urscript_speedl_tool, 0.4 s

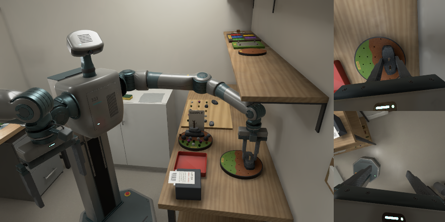R -332 458 480, 0 100 0, -55 0 -83, 128. L 377 735 909, 0 100 0, 97 0 -23, 43. Base. Camera 780, -3 44 90, 100 6 0

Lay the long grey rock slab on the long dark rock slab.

speedl(in_tool([0.000, 0.000, 0.000, 0.00, 0.00, 0.00]), a=5) # right
rq_move(0) # right
speedl(in_tool([0.000, 0.000, 0.001, 0.00, 0.00, 0.00]), a=5) # left
rq_move(139) # left
set_base([0.000, 0.000, 0.000])
